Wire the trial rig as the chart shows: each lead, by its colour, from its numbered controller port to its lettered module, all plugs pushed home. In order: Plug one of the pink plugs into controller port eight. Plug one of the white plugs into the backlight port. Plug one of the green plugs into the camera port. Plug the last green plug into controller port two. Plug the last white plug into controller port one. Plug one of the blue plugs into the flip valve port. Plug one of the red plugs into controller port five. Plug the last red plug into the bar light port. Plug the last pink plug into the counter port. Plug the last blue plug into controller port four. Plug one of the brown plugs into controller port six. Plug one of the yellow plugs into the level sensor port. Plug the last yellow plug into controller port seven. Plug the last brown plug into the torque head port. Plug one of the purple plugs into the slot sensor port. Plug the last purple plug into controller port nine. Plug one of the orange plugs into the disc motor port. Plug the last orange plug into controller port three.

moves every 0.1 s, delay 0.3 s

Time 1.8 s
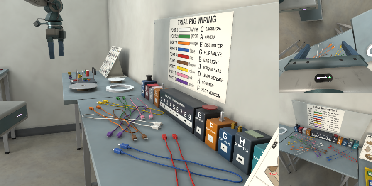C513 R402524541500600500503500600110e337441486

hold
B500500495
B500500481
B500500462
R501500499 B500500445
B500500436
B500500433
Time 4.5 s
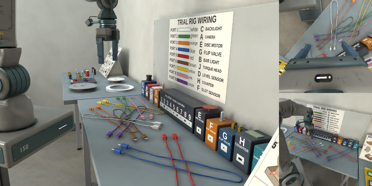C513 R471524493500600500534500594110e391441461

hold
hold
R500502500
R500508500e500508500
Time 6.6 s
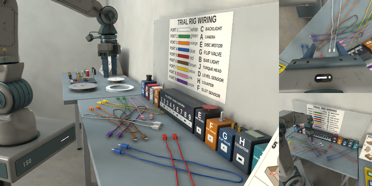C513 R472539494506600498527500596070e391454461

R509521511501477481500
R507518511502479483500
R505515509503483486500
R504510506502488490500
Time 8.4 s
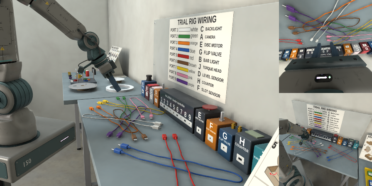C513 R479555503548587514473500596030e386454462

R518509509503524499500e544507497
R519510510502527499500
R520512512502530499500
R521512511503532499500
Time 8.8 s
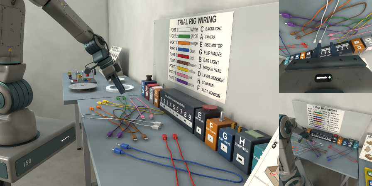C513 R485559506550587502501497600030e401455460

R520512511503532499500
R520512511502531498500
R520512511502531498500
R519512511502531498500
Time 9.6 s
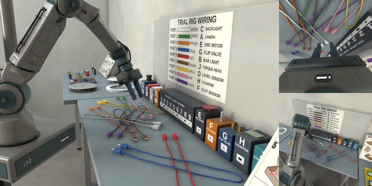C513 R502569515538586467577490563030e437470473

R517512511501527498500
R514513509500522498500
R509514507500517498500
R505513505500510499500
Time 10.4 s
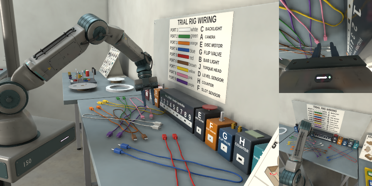C513 R514580523513585450599483498030e456493490

R500501500
hold
hold
hold
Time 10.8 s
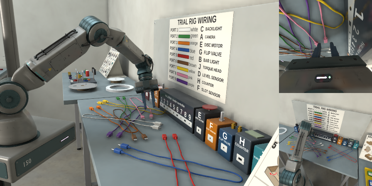C513 R514582523513585450598483496030e456494491

R501503497500500501500
R501506494500500502500
R502508490500501504500
R502507489500501504500
R502507490500501504500
R501508492
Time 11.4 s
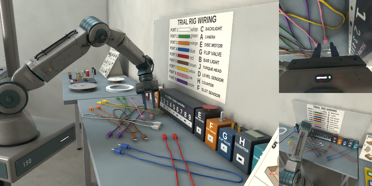C513 R514584522512586450599484496030e457495490

R501511496500500501500
R502514499
R502512500
R501508500
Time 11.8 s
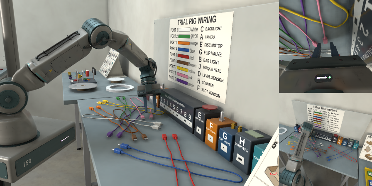C513 R515587518507586450599489495030e459496488

hold
hold
R500501500500500501470
hold
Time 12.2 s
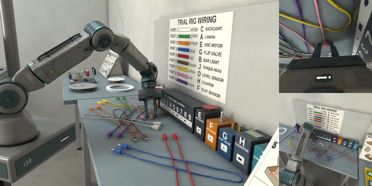C513 R516592518507586449599489495030e461499489

hold
hold
hold
hold
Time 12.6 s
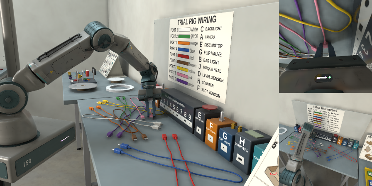C513 R516592518506586449599490495016e461499489

hold
R498493499
R496484499e495490493
R495473498500498500500e492484491
R496468496500496500500e489480490
R499471492500490500500e488478487
R503479487500484501500
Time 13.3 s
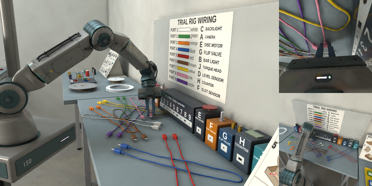C513 R515589518506586450599490495015e460497488

R507489482500476502500
R511496479500471501500
R513500477500467501500
R514501477499466501500
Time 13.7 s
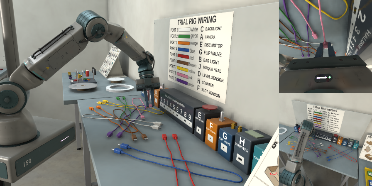C513 R515577515513586451599490509015e455489483

R514501477499466501500e490485469
R514500478499466501500
R513500478499466502500
R513500479499466501500
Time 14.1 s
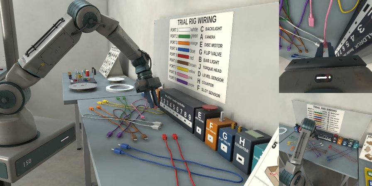C513 R520577506532586461585493553015e451480473

R513500479499466501500
R513500479498466501500
R514501479498466500500
R514502480499466500500e500504459
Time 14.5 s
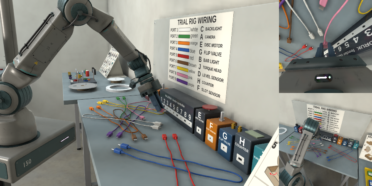C513 R525577497545587478550496587015e446475460

R514505481499469500500e506511456
R515509484499473500500
R516512491499479499500
R515513496499485499500
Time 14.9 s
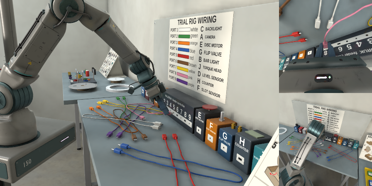C513 R531577488550587500502498600015e445474445

R514512500500492500500
R512509502500497500500
R508504502
R504501502
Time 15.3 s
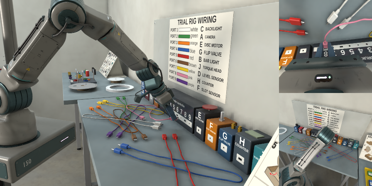C513 R537582483548587515471500596015e450482432

hold
hold
hold
hold
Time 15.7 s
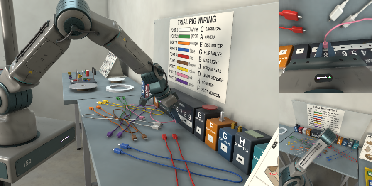C513 R541584484547587516468500595015e453486431

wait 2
R499499498
R499499497
R502499499
R506499501
R507501502
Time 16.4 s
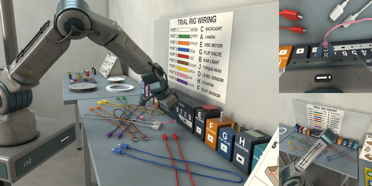C513 R541584484547587516469500595015e453486431

R505502502
R504502501
R505501502
R508500502
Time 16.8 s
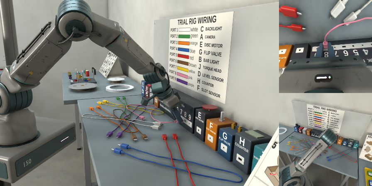C513 R543585484547587516469500595015e454487431

R510500504
R512499504
R512499504
R510499503
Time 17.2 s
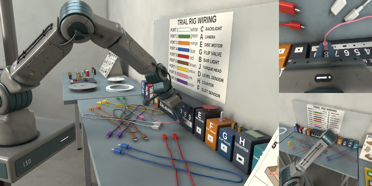C513 R545585484547587515469500595015e456488431

hold
hold
R505499502
R501500500501500497514
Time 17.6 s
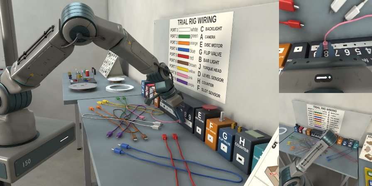C513 R546585485545588515469500595015e457490431

R500499500501500498512
hold
hold
hold
R497496499
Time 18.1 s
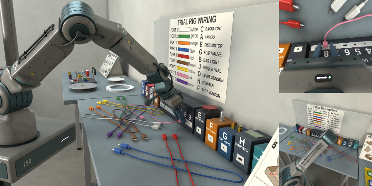C513 R546585485547587515469500595028e456489431

R494491498
R489485497500501500500
R484484497500504500500e484483501
R480486497500511500500e481478512
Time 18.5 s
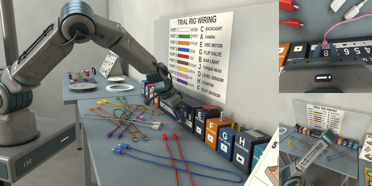C513 R545583485547587516469500595027e456488431

R477493499500517500503e481475525
R474501502499525500500e484476537
R472507503499530500500e488481542
R470509503500533500500
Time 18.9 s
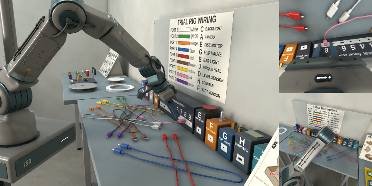C513 R538578483549587511479500598027e449481433

R470510503500533500500
R474508502500529501500
R480507502500522501500
R487504501500514500500
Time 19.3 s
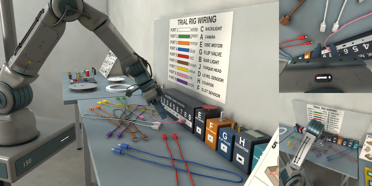C513 R526580485549586489522500598030e444473448

R492502501500508500500
R497501500
hold
hold
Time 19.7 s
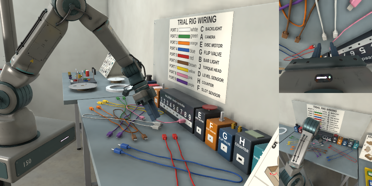C513 R519583486544586476548500588030e443472457

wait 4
R500509499500495500500
R501518498500491500500
R502521498500493500500
R501517500500497500500
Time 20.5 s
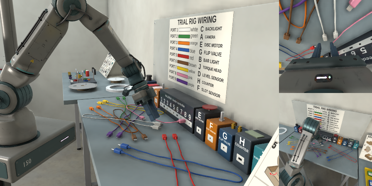C513 R518583486543587476549500587030e443472457

R500512501
R500508500
hold
hold
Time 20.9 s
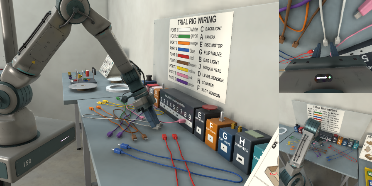C513 R519590485545587479541500591030e447475457

hold
R500501500500500500470
hold
hold
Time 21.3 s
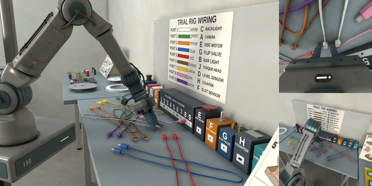C513 R519592485545587479541500591030e448476458

hold
R500501500
hold
hold
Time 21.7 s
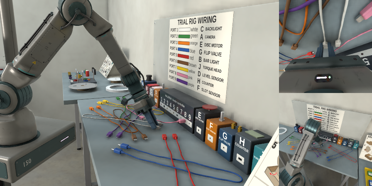C513 R519592485545587479541500591015e448476458

R499493499
R498484500e491493494
R497473502500499500500
R496468507500498500500
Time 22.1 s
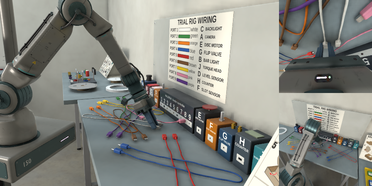C513 R519592485545587479541500591015e448476458

R495470519500496500500
R493478531500493500500
R491489545500489500500
R489497556500487500500
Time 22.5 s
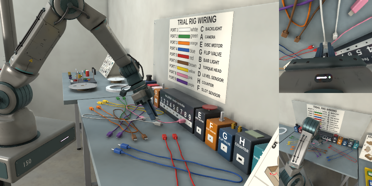C513 R517581487546587480539500592015e442471456

R488501563500486500500e511509518
R488501565500485500500
R489501564500485500500
R488501565500484500500
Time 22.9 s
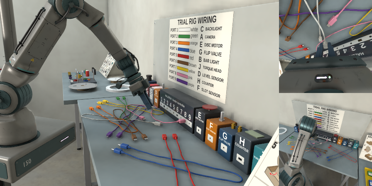C513 R513577507548587488524500597015e440470461

R489501566501484500500
R489501565501485500500
R490501565500485500500e514520527
R490502565500485500500e515523528
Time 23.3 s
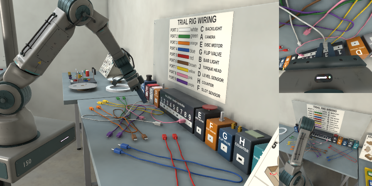C513 R509577535550587498502501600015e445475470

R493505561501486500500
R496508554501488500500
R502512542501491500500
R507514530501493499500
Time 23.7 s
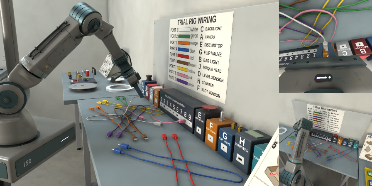C513 R505578562549587509481501598015e451483482

R510512517
R510508509
R508503503
R505501501
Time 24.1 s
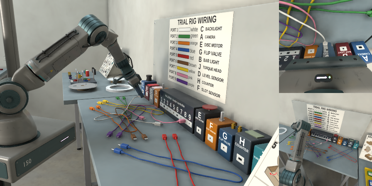C513 R506583578547587515469500595015e455493492

hold
hold
hold
hold
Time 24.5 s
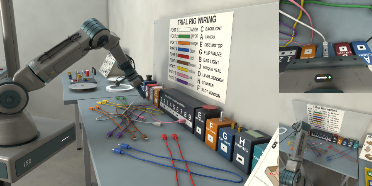C513 R509585580548586516469500595015e456497494

hold
R503500499
R507499499
R508500500500500501500
R507500501
R507500502
R505501502
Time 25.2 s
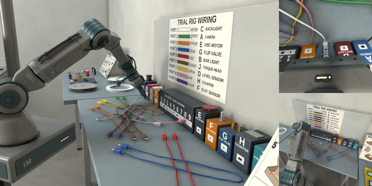C513 R511585580548587516469500595015e457497494

R504501502
R505501501
R508500502
R511500503
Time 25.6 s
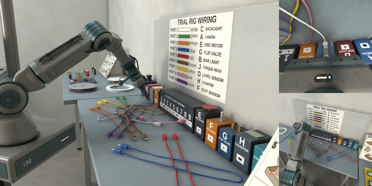C513 R513585581547587516469500595015e458499495

R512500504
R512500504
hold
R510500504
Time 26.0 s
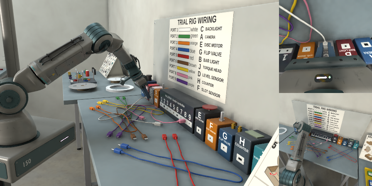C513 R515585581546587515469500595015e459501496

hold
hold
R505500502e502500497
R501500501502499498514
R500500500501500498512
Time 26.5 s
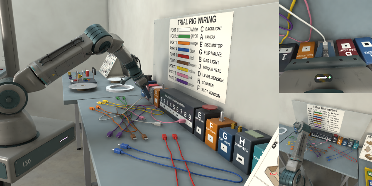C513 R515585581546588514469501595015e459502496

hold
hold
R499499500
R497495499
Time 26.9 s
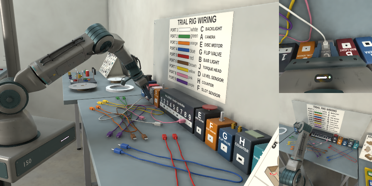C513 R516585581547587515469500595027e460501495

R493490499500499500500
R489485497500498500500
R486482498500496500500
R483483501500491500500
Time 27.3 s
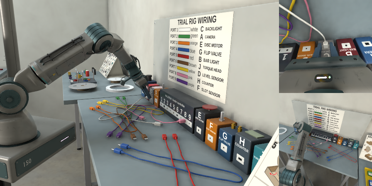C513 R515585581547587515469500595027e459501495

R481488506500484500503
R480495511500477500500
R479499515500472500500e509504485
R477501517500470500500e514510485
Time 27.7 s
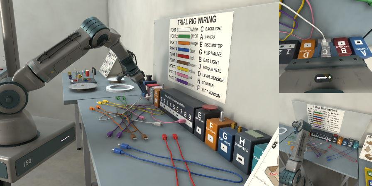C513 R509578581546587519462500593027e456495492

R476501518501468501500e515513487
R476501517501468501500e516517489
R476501517500468500500e518522491
R476501516500468500500e519527494
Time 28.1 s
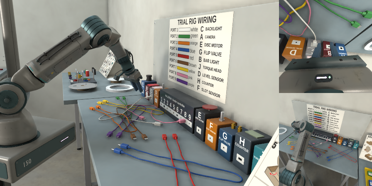C513 R500577587536587534431501572030e459495486

R475502516500468500500
R476502515501468500500
R477502514501469500500
R480504511501474500500
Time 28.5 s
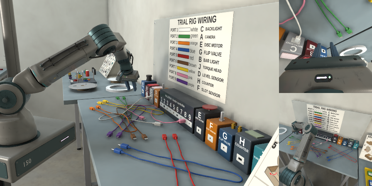C513 R490577594517587547406500533030e466504483

R484506509500480500500
R490508506500487500500
R495510503500494500500
R498509501500498500500
